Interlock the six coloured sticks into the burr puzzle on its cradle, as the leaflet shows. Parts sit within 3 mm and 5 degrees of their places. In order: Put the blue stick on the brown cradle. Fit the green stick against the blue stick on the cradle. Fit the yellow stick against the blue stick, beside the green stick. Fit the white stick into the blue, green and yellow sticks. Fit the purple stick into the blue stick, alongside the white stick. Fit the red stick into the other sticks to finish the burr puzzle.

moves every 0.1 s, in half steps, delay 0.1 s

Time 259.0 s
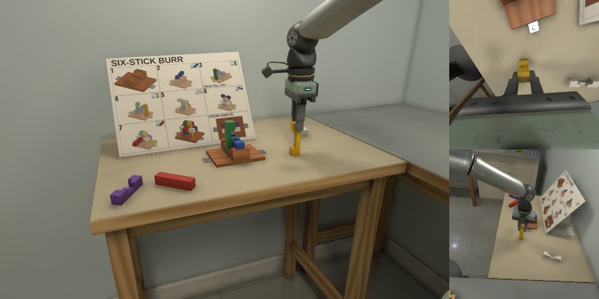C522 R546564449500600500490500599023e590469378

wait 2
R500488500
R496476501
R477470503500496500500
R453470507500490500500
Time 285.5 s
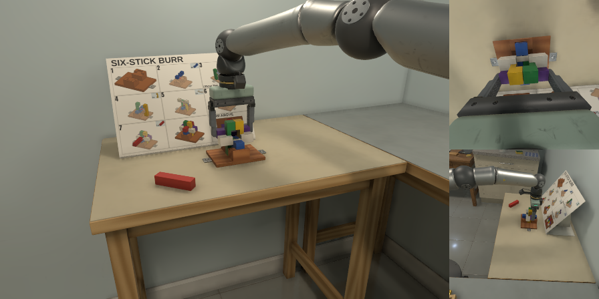C522 R502568452500600500405500469095e556500380

R500510500
R500510500
R500508500
R500506500
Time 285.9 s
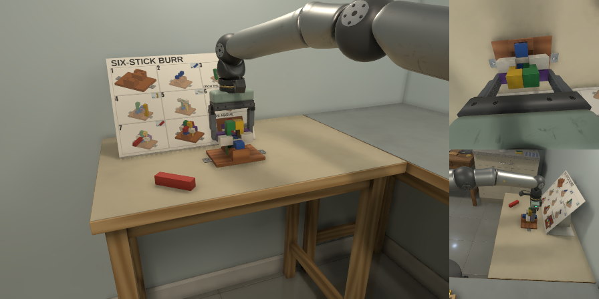C522 R502571452500600500405500469095e556501381

hold
hold
R500500500500500500515
hold
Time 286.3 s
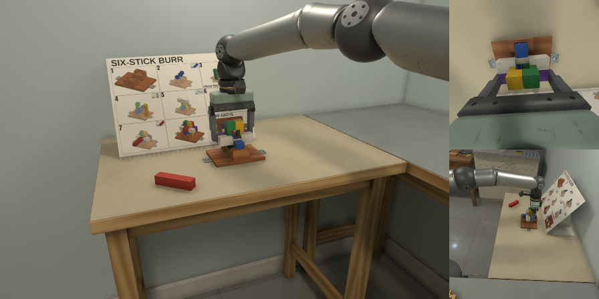C522 R502571452500600500405500469097e556501381

hold
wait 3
R500486500
R500468498500502500500
R498438493500508500500
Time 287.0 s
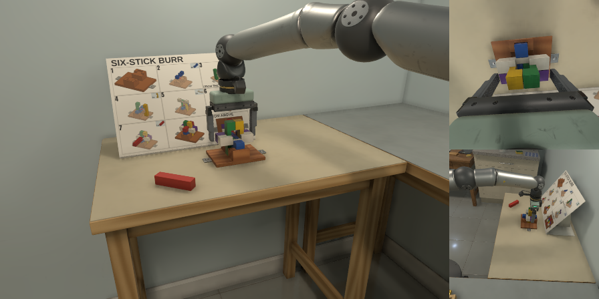C522 R502570452500600500405500469110e556501381

R493420486500518500500
R481430469500542500500e505448487
R474452453500564498460e508440483
R470476445500576500460
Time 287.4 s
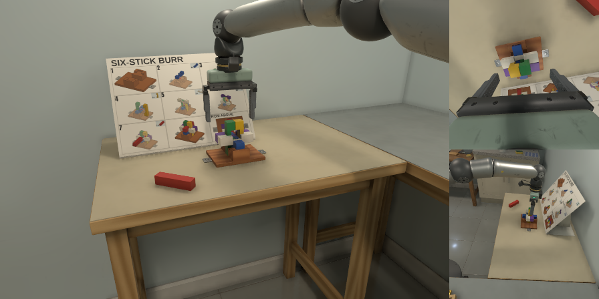C522 R500555449500600500401500486110e557492378

R469492441500580500460
R467506441498580500474
R467512441498578500500
R468518443500580500500
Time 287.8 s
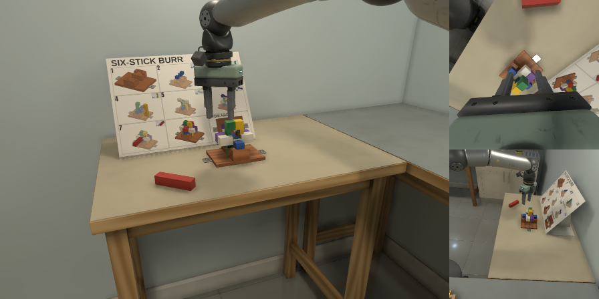C522 R492553434500600500413500550044e556478372

R468522443500580500500
R467526441500580500500
R468528443500578500500
R468532443500578500500
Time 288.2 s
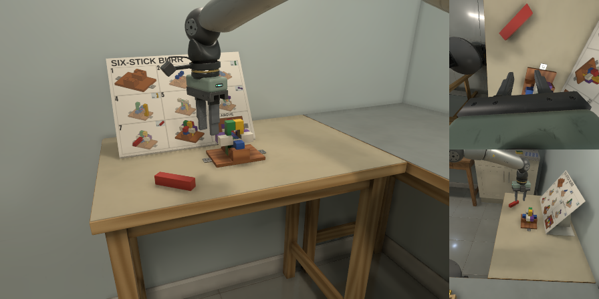C522 R486558423500600500451500587044e553473367

R468536443500578500500
R470542444500576500500
R473544448500572500500
R479542460500556500500
